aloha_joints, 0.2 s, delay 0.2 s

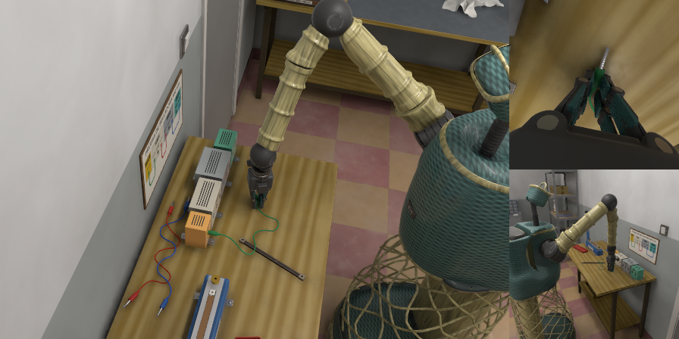R joints 135 17 8 120 -51 -24 130, 626 -252 18, 0 0 -100, -100 -2 0, 13. Torso joints 608. Camera 930 1011 1518, -15 -68 -72, -99 13 8
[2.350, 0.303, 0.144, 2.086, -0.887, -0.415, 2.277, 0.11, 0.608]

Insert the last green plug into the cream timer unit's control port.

[2.391, 0.359, 0.212, 2.083, -0.922, -0.520, 2.144, 0.00, 0.608]
